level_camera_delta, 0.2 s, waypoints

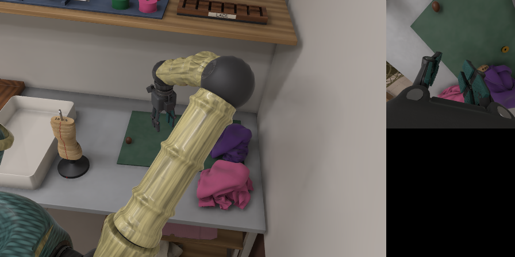R -53 863 974, -1 100 0, 85 1 52, 49. Base. Camera 1058, 5 67 74, 100 -8 0

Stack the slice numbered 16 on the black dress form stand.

R600550540501544499500 B501500500
